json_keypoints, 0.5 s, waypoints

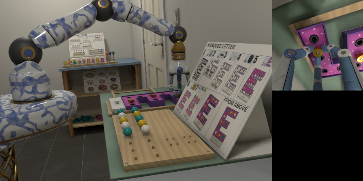R 633 -168 29, 0 0 -100, -35 94 0, 23, tips 0 -19 147, 17 10 147, -17 10 147. Base. Camera -128 -1035 304, 51 83 -21, 84 -54 -7
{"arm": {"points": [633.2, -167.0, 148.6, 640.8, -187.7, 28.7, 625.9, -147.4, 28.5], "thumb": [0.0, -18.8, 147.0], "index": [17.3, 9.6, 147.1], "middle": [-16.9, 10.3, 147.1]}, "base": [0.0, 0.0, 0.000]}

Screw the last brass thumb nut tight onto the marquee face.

{"arm": {"points": [633.3, -167.2, 148.6, 628.7, -178.5, 28.7, 637.7, -157.0, 28.6], "thumb": [0.0, 4.8, 133.1], "index": [-14.0, -7.8, 125.0], "middle": [11.3, -6.6, 126.0]}, "base": [0.4, 0.1, 0.000]}
